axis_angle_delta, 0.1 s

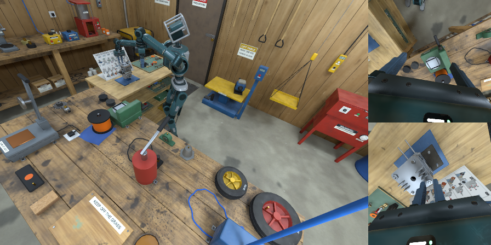R 604 -255 1089, 0 0 -100, 95 30 0, 19. L 390 357 1351, 0 0 -100, 0 100 0, 110. Base. Camera 433 1571 1887, -26 -67 -69, -96 25 12

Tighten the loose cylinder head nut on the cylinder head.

right position: 0.0 -0.1 0.1; rotation: 0.00 0.00 1.00 29.0
left position: 0.0 0.0 0.0
base: 0.0 0.0 0.0
